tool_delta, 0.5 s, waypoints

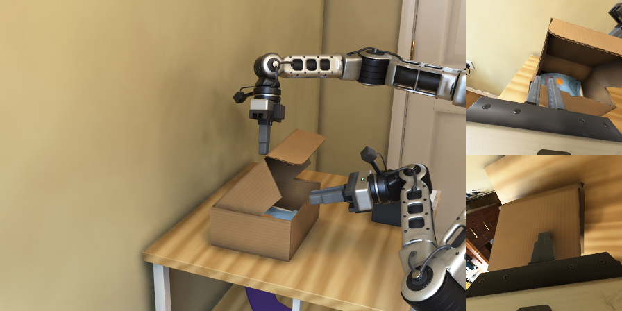R 74 459 1316, -6 94 -35, 40 34 85, 0. L 179 499 1117, -92 28 28, 29 0 96, 15. Base. Camera 652, 0 34 94, 100 0 0

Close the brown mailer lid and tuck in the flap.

R498502505500500500500 L500500500500500500500 B500500500
